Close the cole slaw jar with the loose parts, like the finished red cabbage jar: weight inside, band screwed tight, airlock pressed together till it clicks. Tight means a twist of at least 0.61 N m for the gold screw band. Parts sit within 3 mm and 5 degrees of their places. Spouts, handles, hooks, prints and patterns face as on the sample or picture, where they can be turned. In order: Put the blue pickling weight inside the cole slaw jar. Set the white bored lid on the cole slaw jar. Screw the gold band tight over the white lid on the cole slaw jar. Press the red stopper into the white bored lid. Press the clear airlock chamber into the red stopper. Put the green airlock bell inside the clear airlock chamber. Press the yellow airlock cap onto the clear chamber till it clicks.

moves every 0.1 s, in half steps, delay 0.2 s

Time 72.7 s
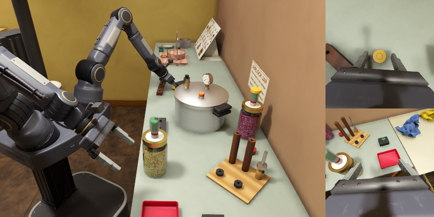C531 R473626388575564483478500402110e370537405 L522676609557576531547500412068e446565583

L500502500
hold
L497498500500500500460
L498498499500500500460
L498496499500500500460
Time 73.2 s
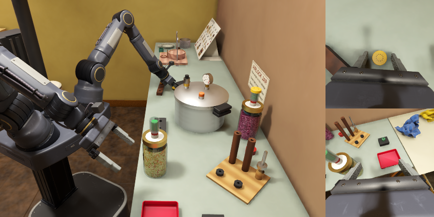C531 R473626388575564483478500402110e370537405 L523679610557576531547500412068e448568585

hold
L497498500501500498460
L497498500501500498460
L497498498498500499490
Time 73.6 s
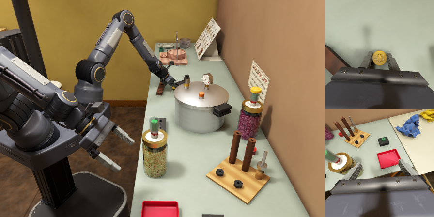C531 R473626388575564483478500402110e370537405 L523679610557576531547500412043e448568585

L497498498500500500490
L498498499500500500490
hold
hold
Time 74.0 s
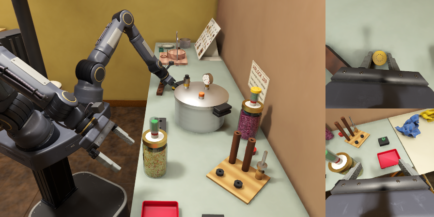C531 R473626388575564483478500402110e370537405 L523679610558576531547500412042e447568585

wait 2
L496470499502500501500
L492440497504502501500
L485414487510504503500
L476406475514506505500
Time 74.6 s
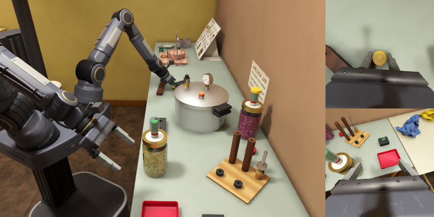C531 R473625388575564483478500402110e370537405 L523675610557576531547501412042e447566584

L473404456516506504500
L470410439518508506500
L469418426518508506500
L470426419518508503500
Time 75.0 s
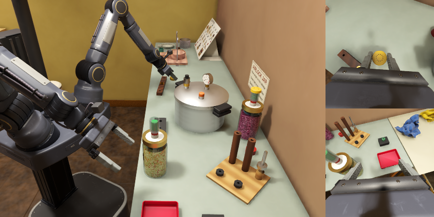C531 R473626388575564483478500402110e370537405 L518656603557574537543512410042e443550569

L472436413516510502500
L472440409514512501500
L473444404513512499500
L474450402512514501500
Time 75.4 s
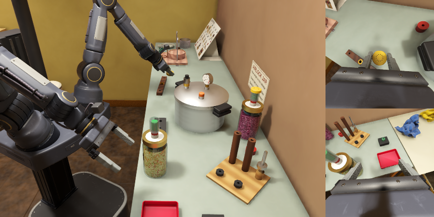C531 R473626387575564483478500402110e370537405 L513641585558570542536524410042e433538553

L477454399510516500500
L478458398508516499500
L479460396507516497500
L480462392506518499500
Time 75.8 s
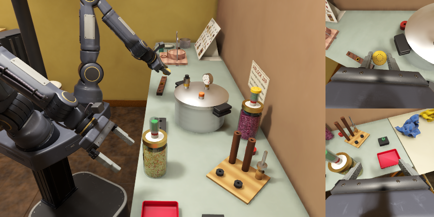C531 R473626387575564483478500402110e370537405 L507630564562566541527532409042e419534547

L481466393503520500500
L481466390500520500500
L482468391500522500500
L483472387497524500500
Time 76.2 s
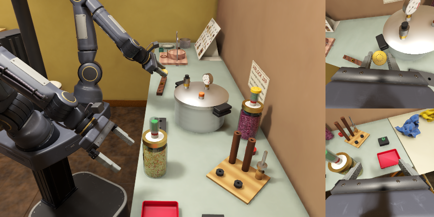C531 R473626387575564483478500402110e370537405 L503623541568564535515535407042e410534546

L485474388496524502500
L485476383494526501500
L486480386493526503500
L484480382492528504500
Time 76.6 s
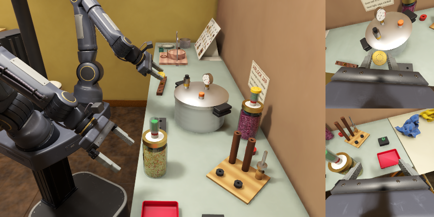C531 R473626387575564483478500402110e370537405 L499617517572565522499534406042e410535549

L485482383491528506500
L487484382488530506500
L486486379488532506500
L487488382489532509500
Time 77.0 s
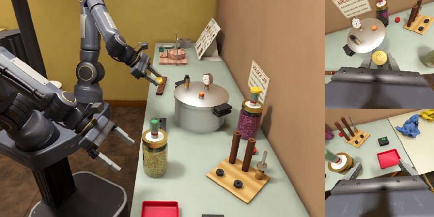C531 R473626387575564483478500402110e370537405 L496613492573568504479528406042e419535551

L487492382489532509500
L489494379487534511500
L491496380487534511500
L493498384487534511500e587526464
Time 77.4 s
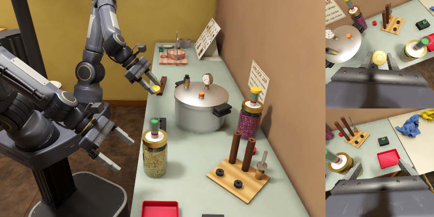C531 R473626387575564483478500402110e370537405 L494611467567572482456519412042e434537548

L494502389490534510500
L499506398490532510500
L502508415491526509500
L503510431493522507500
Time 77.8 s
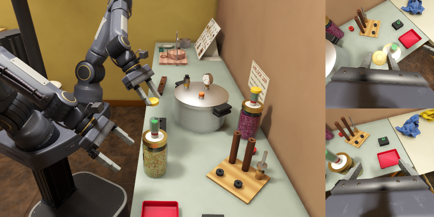C531 R473626387575564483478500402110e370537405 L493612442553575462435508425042e453542540

L504510446494518505500
L505508459496514505500
L502504477499508502500
hold
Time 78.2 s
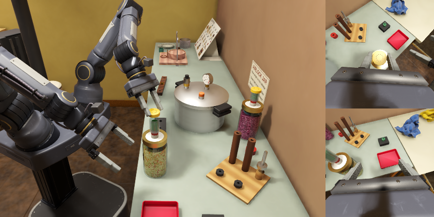C531 R473626387575564483478500402110e370537405 L494614428542576451424501436042e464548533

hold
hold
hold
hold
L499516502
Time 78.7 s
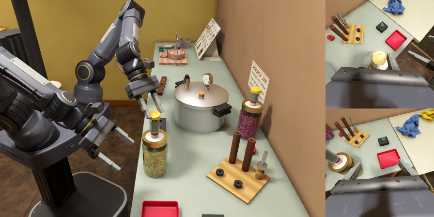C531 R473626387575564483478500402110e370537405 L494614426541576449422500437042e466550531

L499530502
L499536502502500501500
L499532502502500504500
L496536505505500504500
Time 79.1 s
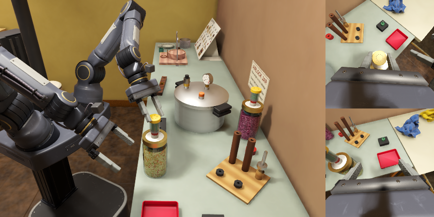C531 R473626387575564483478500402110e370537405 L494619426541576450422500437042e467550531

L498542506506500505500
L498544506
hold
hold
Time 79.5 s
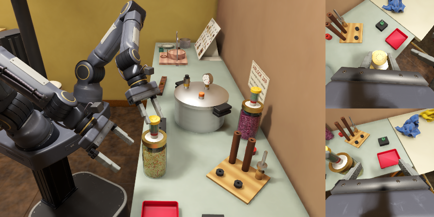C531 R472625387575564483478500402110e370536405 L494620426541576449421500438043e468551530

hold
L499516504503498502500
L499504502500498500516
L499502502
hold
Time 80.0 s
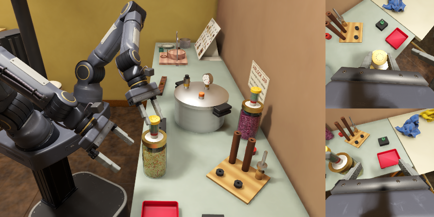C531 R473626387575564483478500402110e370537405 L494621426541576449422500438042e468551530

hold
hold
hold
L499492502
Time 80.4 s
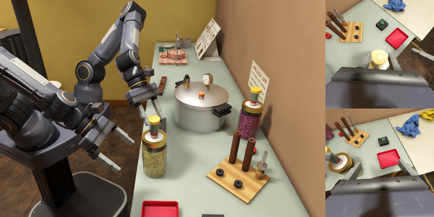C531 R473626387575564483478500402110e370537405 L494621426541576449422500437056e468551529

L500470503
L503450510498498499540
L512448531497494498540
L525460555495492496537e467484553
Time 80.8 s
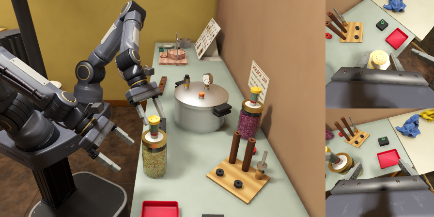C531 R473626387575564483478500402110e370537405 L494619426541576449422500437058e467550530

L535484577495492494500e459484564
L542504592493492493500
L544518596493490493500
L543528595493490493500
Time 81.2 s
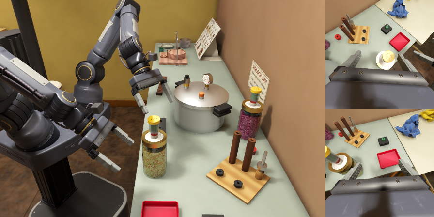C531 R473626387575564483478500402110e370537405 L499611436546573449425501434109e460547540

L538534584494490495500
L534538576494492495500
L527536562496494495500
L521534552496494495500
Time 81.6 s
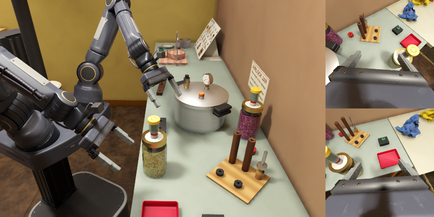C531 R473625387575564483478500402110e370537405 L508616455553568449430500429109e448543550

L516530539497494498500
L510526527497496498500
L505514514
hold
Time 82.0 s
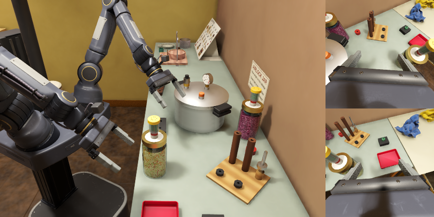C531 R473626387575564483478500402110e370537405 L513624467557565449433500426109e445542551

L499498502
hold
hold
hold
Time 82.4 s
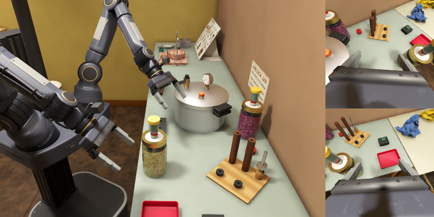C531 R473626387575564483478500402110e370537405 L514626468557564449434500425109e446543552

hold
hold
hold
hold
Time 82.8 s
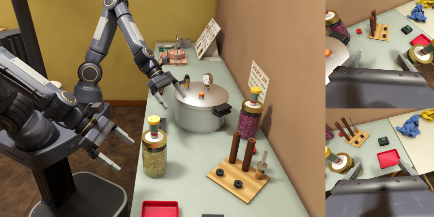C531 R473626387575564483478500402110e370537405 L514626468557564449434500425109e446543552

hold
hold
hold
hold
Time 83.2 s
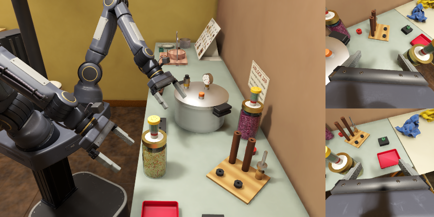C531 R473626387575564483478500402110e370537405 L514626468557564449434500425109e446543552

done
